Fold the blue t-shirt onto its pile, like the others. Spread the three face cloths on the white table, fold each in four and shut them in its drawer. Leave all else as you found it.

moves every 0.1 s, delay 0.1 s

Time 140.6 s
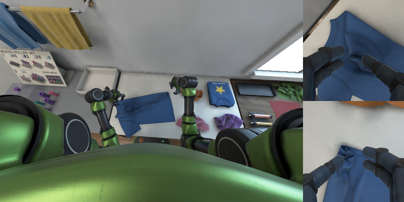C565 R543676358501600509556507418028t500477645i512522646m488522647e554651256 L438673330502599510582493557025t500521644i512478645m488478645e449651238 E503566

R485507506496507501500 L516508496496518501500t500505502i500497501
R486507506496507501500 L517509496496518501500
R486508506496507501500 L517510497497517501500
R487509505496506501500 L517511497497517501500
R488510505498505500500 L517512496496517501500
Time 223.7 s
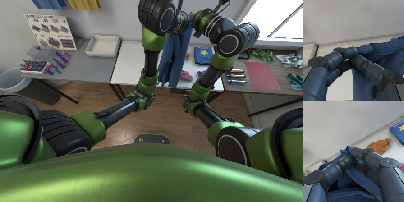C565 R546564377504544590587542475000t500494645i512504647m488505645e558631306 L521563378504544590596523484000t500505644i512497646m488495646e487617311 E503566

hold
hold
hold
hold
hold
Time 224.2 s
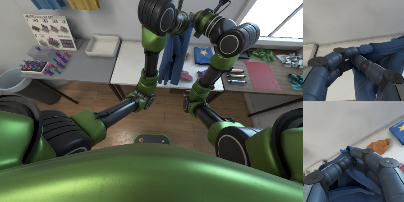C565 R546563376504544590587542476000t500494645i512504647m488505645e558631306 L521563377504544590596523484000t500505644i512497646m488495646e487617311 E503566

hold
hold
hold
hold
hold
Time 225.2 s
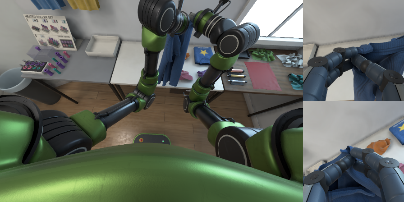C565 R546564376504544590587542476000t500494645i512504647m488505645e558631306 L521563377504544590596523484000t500505644i512497646m488495646e487617310 E503566

hold
hold
hold
hold
hold
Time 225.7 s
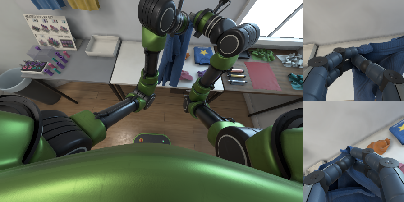C565 R546564376504544590587542476000t500494645i512504647m488505645e558631306 L521563377504544590596523484000t500505644i512497646m488495646e487617310 E503566

hold
hold
hold
hold
hold
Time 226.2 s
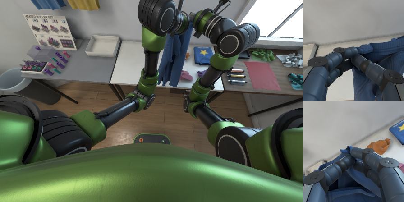C565 R546564376504544590587542476000t500494645i512504647m488505645e558631306 L521563377504544590596523484000t500505644i512497646m488495646e487617310 E503566

hold
R497501498 L497502498
R494504498 L494505498
R490508498 L490509498
R487511498 L487511498
R485515497499500499500 L485515497499500500500
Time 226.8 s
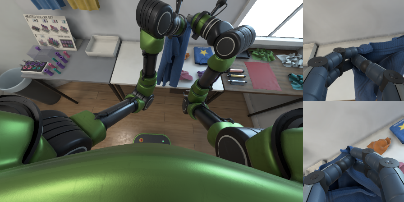C565 R544566376504544590587542476000t500494645i512504647m488505645e556632304 L519566377504544590596523484000t500505644i512497646m488495646e485619310 E503566

R483518496 L482518497
R480522496 L480522497499500500500
R478525497499500499500 L478525497499500500500
R476528497498500499500 L476529497498500500500
R475531497 L475531497
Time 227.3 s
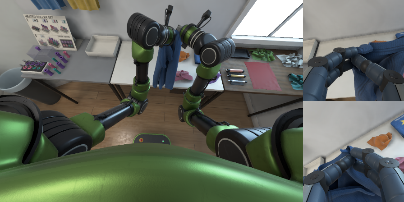C565 R536575375505545589588540475000t500494645i512504647m488505645e551638295 L510576377504545589596523484000t500505644i512497646m488495646e478627306 E503566

R474533496498500500500 L474533497498500499500
R475534496498500499500 L475534497498500499500
R477535497498500499500 L477534497497500499500
R478536498498500499500 L478535498
R480536498498500500500 L480536498498500500500
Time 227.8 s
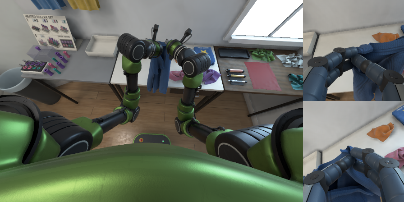C565 R525591375505549587588539473000t500494645i512504647m488505645e547645281 L500591376505549587596521483000t500505644i512497646m488495646e465637298 E503566

R481536498498499500500 L481537499498500500500
R482537499498499499500 L482537499497500500500
R482538499498499499500 L482538499
R482539499498499499500 L481538499498499500500
R482539499498499500500 L482539499498499499500
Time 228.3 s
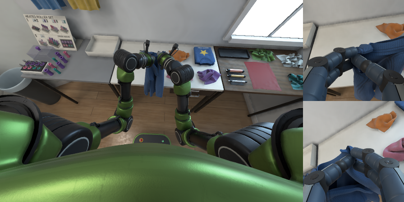C565 R517609375505551586589537473000t500494645i512504647m488505645e547649267 L491609376505552585596520482000t500505644i512497646m488495646e455645285 E503566

R482539499498500500500 L482540499497499499500
R483540499497500499500 L483540499
R483541499497499499500 L483541499497499499500
R485541499497499499500 L485540499
R486541499497499500500 L486540499497499500500
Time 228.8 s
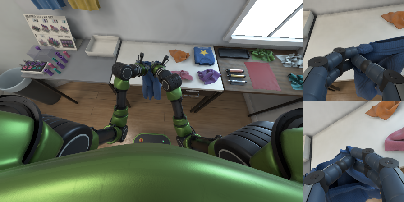C565 R509627375505555583590534472000t500494645i512504647m488505645e549651258 L483627376505555583597518482000t500505644i512497646m488495646e448650271 E503566

R488539499497500500500 L488540499497500500500t500479488
R490539499497500500500 L490539499496500500500
R492538500496500500500 L492539499496500500500
R495537500496499500500 L495537500496499500500
R497536500496499500500 L497536500496499500500
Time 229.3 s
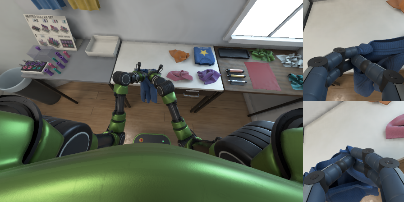C565 R504646375505559580590533470000t500494645i512504647m488505645e551652253 L478646376505560580597517482000t500505643i512497646m488496646e445651261 E503566

R499535503495500500500 L499534503495500500500
R500533507494500501500 L500533507494500500500
R501530512493500501500 L500531511493500500500
R501528515493500501500 L501528514493500500500
R501524515493500500500 L501524515493500500500
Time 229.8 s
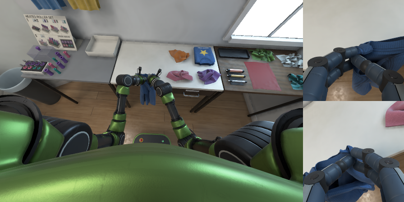C565 R503662378504567575590530468000t500494645i512504647m488505645e551652254 L478662379504567574597515481000t500505643i512497646m488496646e445652261 E503566

R501520514494500500500 L501520515494500501500
R501516512495500500500 L501516513495500501500
R501513511496500501500 L501513510496500500500
R501510508496500501500 L501510508496500500500
R501507506 L500508505
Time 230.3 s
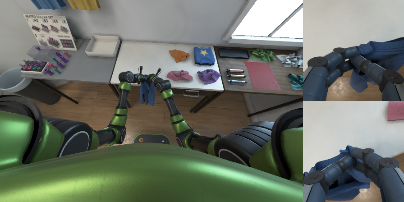C565 R504671384504573568590528465000t500494645i512504647m488505645e548651260 L478671386504573568597514480000t500504643i512497646m488496646e446651268 E503566

R501504503498500500500 L500504503
hold
hold
hold
hold
hold
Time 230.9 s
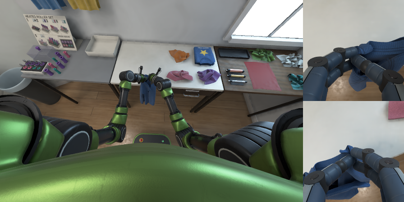C565 R504672386504574567589527465000t500494645i512504647m488505645e548650263 L478672387504574567597514479000t500505643i512497646m488496646e446650270 E503566

R501499499 L502500499
hold
hold
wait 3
R500500502 L501499502
R500500504 L501499505
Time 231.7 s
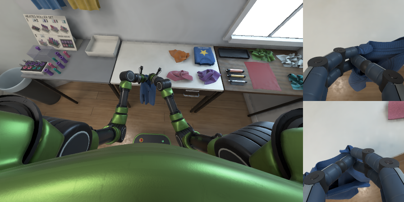C565 R504672386504574567589527465000t500494645i512504647m488505645e548650262 L479672387504574567597514479000t500504643i512497646m488496646e446650270 E503566

R501499508 L501499508
R501499511 L501499511
R501499514 L501499514
R501499517501500500500 L501499517
R502499520 L501499519
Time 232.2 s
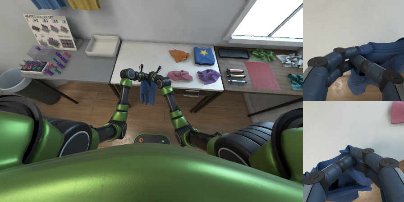C565 R504672391504574567589527465000t500494645i512504647m488505645e547650266 L479673392504574567597514479000t500504643i512497646m488496646e447649274 E503566

R502499522 L501498522
R502498524501500500500 L501499524501500500500
R502499526 L501499526
R502499527501500500500 L502499527501500500500
R502499528502500500500 L502498528502500500500
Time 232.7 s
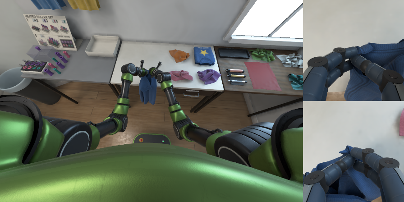C565 R505672402504574568590527465000t500494645i512504647m488505645e545647275 L479673403504574567597514479000t500504643i512497646m488496646e448646284 E503566

R502498527 L502499528
R501499526502500500500 L502499526502500500500
R501499526 L502498525
R502499525502500500500 L502499524502500500500
R502498524502500500500 L502499524502500500500
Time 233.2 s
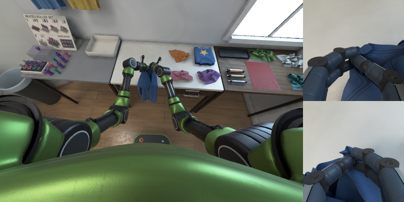C565 R506672414504572569590528466000t500494645i512504647m488505645e543643285 L480672416504572569597515480000t500504643i512497646m488496646e449642294 E503566

R502499522502500500500 L501499523502500500500
R501499521502500500500 L501499522502500500500
R501499521503500500500 L501498521503500500500
R501498520 L502499519
R502499518502500500500 L502499518502500499500
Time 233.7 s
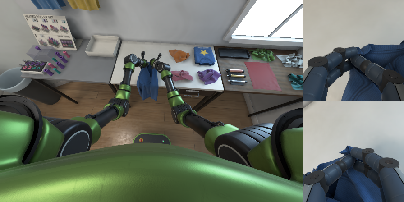C565 R506673425504570572590529467000t500494645i512504647m488505645e541638294 L481673426504570571597515480000t500504643i512497646m488496646e450636303 E503566

R502499517502500500500 L501499517502500499500
R501499516503500500500 L501499516503500500500
R501498515503500500500 L501498514503500500500
R501497514503500500500 L501497514503500500500
R501495512503500500500 L501496513503500500500
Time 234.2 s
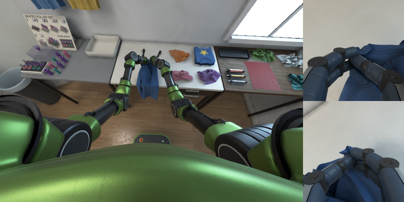C565 R507672433504567574590530468000t500494645i512504647m488505645e540633301 L481672434504567574597515481000t500504643i512497646m488496646e451632310 E503566

R501492512503500499500 L501493513503500500500
R501489511503500499500 L501489512503500500500
R501485511503500500500 L501485511503500500500
R501482511503500500500 L501482511504500500500
R501479511504500500500 L501480510504500500500
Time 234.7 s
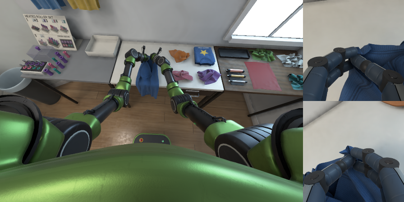C565 R507668439504564577590531469000t500494645i512504647m488505645e540629306 L482668441504564577597516482000t500504643i512497646m488496646e452628314 E503566

R501476510504500500500 L501477510504500500500
R501475508504500500500 L501474509504500500500
R501473508504500500500 L500473508504500500500
R500472507504500500500 L500473507504500499500
R500473506504500500500 L500473506504500499500
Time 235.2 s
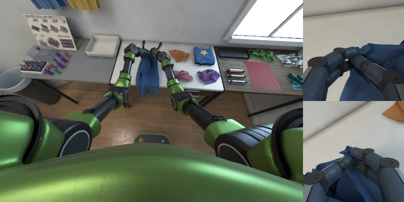C565 R508658444505559581590533471000t500494645i512504647m488505645e540626309 L482658445504559581597517482000t500504643i512497646m488496646e452625317 E503566

R500475504504500500500 L501475505504500500500
R501478503503500500500 L501478504503500500500
R501480502503500500500 L501480503503500500500
R501483501 L500483501503500500500
R500485501502500500500 L500486500
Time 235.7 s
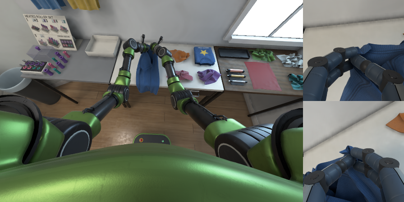C565 R508648447505555583590534473000t500494645i512505647m488505645e540625310 L482648448504555583597517483000t500504643i512497646m488496646e452623319 E503566

R500488500502500500500 L500489500502500500500
R500491499 L501491500
hold
hold
R500498499
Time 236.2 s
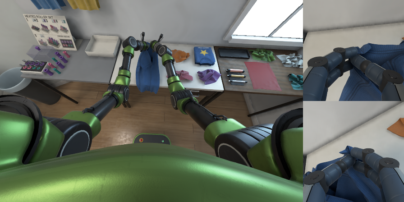C565 R508644447505553584590535473000t500494645i512505647m488505645e540625310 L482644449504553585597518484000t500504643i512497646m488496646e452623319 E503566

hold
hold
hold
hold
R501498498
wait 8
L500498498
R500499497
L500499497 B501500500
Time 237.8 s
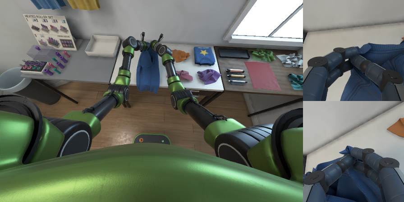C565 R508644447505553584590535473000t500494645i512505647m488505645e540625310 L482644449504553585597518484000t500504643i512497646m488496646e452623319 E503566

R500499496 L500499497 B502500500
R501499496 L500499496 B503500500
R501499495 L501499495 B504501500
R501499494 L501499494 B504501500
R500499493 L500499494 B504501500
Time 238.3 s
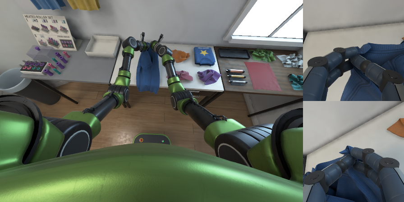C565 R508644446504553584590535473000t500494645i512505647m488505645e540626310 L482644448504553585597518484000t500504643i512497646m488496646e452624318 E503566

R500499492 L500498493 B505500500
R501498492 L501498492 B506500500
R501498492 L502499491 B506501500
R501500491 L501500491 B507501500
R500499489 L500499490 B508501500
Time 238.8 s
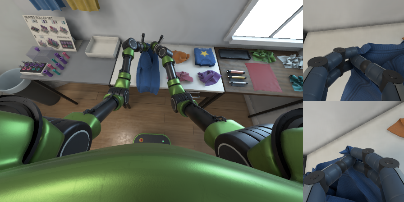C565 R508644443504553584590535473000t500494645i512505647m488505645e540628307 L482644445504553585597518484000t500504643i512497646m488496646e452626316 E503566

R500499489 L500499489 B508501500
R501499489 L501499488 B509501500
R501499487 L502499488 B510501500
R501498487 L502499488 B510502500
R501499487 L501500487 B510502500
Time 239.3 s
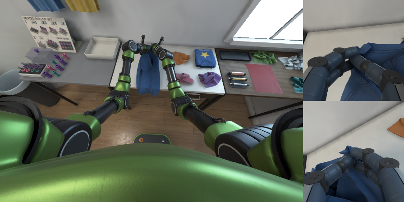C565 R508643439504553584590535473000t500494645i512505647m488505645e541632303 L483644440505553585597518484000t500504643i512497646m488496646e452630312 E503566

R501499486 L500498486 B511501500
R501499485 L501498485 B511501500
R502500485 L502499485 B512502500
R501499484 L502499484 B512502500
R501499484 L501500484 B513502501
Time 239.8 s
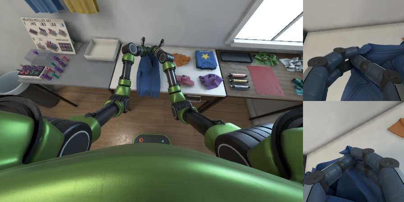C565 R509643433504553584590535473000t500494645i512505647m488505645e541636298 L483644434505553585597518484000t500504643i512497646m488496646e451634307 E503566

R501499483 L501499483 B513502501
R501499483 L501499482 B514502500
R501499482 L501499482 B514501500
R502499482 L501499482 B515501500
R502499481 L502499482 B515502500
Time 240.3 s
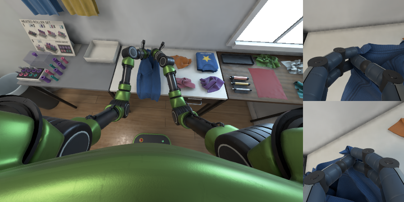C565 R509644426504553584590535473000t500494645i512505647m488505645e543640292 L484644427505553585597518484000t500504643i512497646m488496646e451638301 E503566

R502500481 L502500481 B515502500
R501499481 L501500481 B515502500
R501499480 L501499480 B516502500
R502499480 L502498480 B516502500
R502500480 L502499480 B516502500
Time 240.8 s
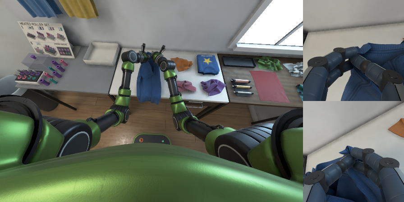C565 R510643417504553584590535473000t500494645i512505647m488505645e544643285 L484644419505553585597518484000t500504643i512497646m488496646e451641295 E503566

R502499480 L502499480 B516503500
R501499479 L501500479 B517503500
R501499479 L501499479 B517502500
R501499479 L501500479 B517502500
R502499479 L502499479 B517502500
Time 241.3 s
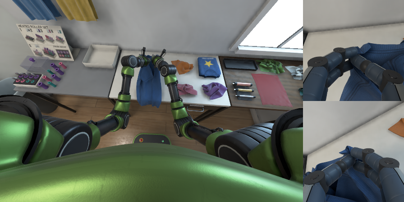C565 R511643408504553584590535473000t500494645i512505647m488505645e546646277 L485644410505553585597518484000t500504643i512497646m488496646e450645287 E503566

R502499478 L502499478 B517502500
R502499478 L502499478 B517502500
R502500478 L502499478 B517502500
R501499479 L501500479 B517502500
R502500479 L501499479 B517503500
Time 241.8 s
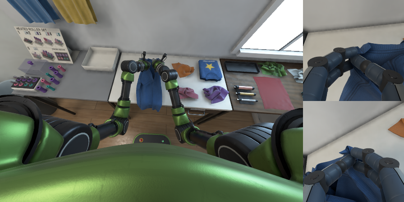C565 R511643399504553585590535473000t500494645i512505647m488505645e547649269 L486644400505553585597518484000t500504643i512497646m488496646e449648279 E503566

R502499479 L502500479 B517503500
R501500479 L502499478 B517502500
R501499478 L502499478 B517502501
R502499479 L502499479 B517502501
R502499479 L501499479 B517502500
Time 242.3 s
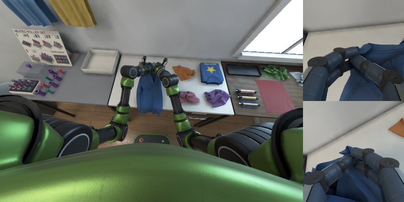C565 R512643390504553584590535473000t500494645i512505647m488505645e549651261 L486644391505553585597518484000t500504643i512497646m488496646e448650272 E503566

R502499480 L501499479 B517502500
R501500479 L501499480 B516502500
R501499480 L502500480 B516502500
R501499480 L502499480 B516502500
R502500480 L501500480 B516502500
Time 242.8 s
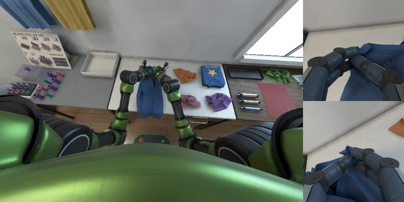C565 R512643381504553584590535473000t500494645i512505647m488505645e552652253 L487644382505553585597518484000t500504643i512497646m488496646e447651264 E503566

R502500481 L501499481 B515502500
R502500481 L501499481 B515502500
R501499481 L502499481 B515502500
R501499481 L501500482 B514502500
R501499483 L501500483 B514502500
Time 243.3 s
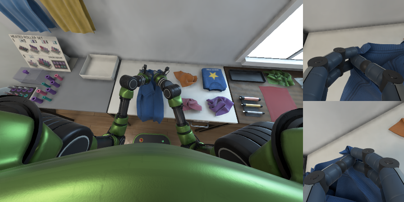C565 R513644372504553584590535473000t500494645i512505647m488505645e554652245 L488644374505553585597518484000t500504643i512497646m488496646e445652257 E503566

R501499483 L501499482 B514502500
R501499484 L502499483 B513502500
R501500484 L501500484 B512502500
R501499484 L501499484 B512502500
R501500484 L501499484 B512501500
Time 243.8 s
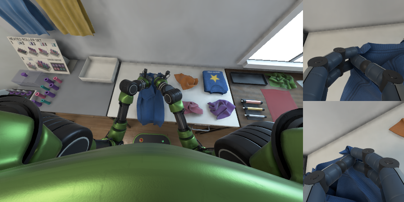C565 R514643365504553584590535473000t500494645i512505647m488505645e557651239 L488644366504553585597518484000t500504643i512497646m488496646e443652250 E503566

R501499486 L501499486 B512501500
R502500486 L501500487 B511501500
R501499487 L501499487 B510502500
R501499487 L501499487 B509502500
R500499487 L501499487 B509501500
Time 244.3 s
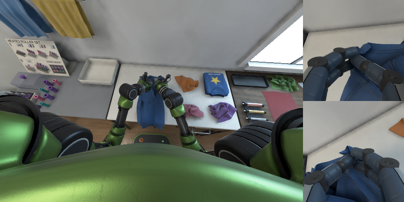C565 R514643359504553584590535473000t500494645i512505647m488505645e560651233 L488644360504553585597518484000t500504643i512497646m488496646e440652245 E503566

R500499488 L500499488 B509501501
R501500490 L501500490 B508501501
R501500491 L501500491 B507501500
R501499491 L501499491 B507501500
R501499491 L501499491 B506501500
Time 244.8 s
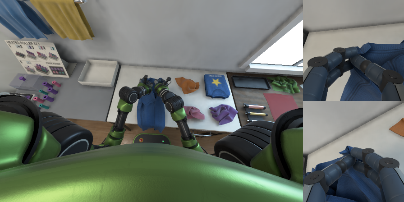C565 R514644354504553584590535473000t500494645i512505647m488505645e562650229 L489644356504553585597518484000t500504643i512497646m488496646e438651241 E503566

R500499492 L500499492 B506500500
R500499493 L500500493 B505500500
R501499494 L500499494 B504501500
R501500495 L500499495 B503501500
R500500495 L500499495 B503500500
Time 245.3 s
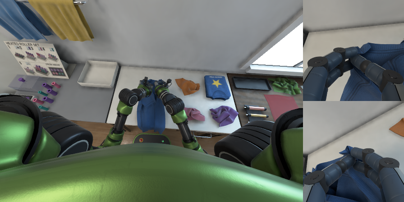C565 R515643351504553584590535473000t500494645i512505647m488505645e564649227 L489644353505553585597518484000t500504643i512497646m488496646e437651239 E503566

R500500496 L500499495 B503500500
R500499497
R500499498
L500500498
hold
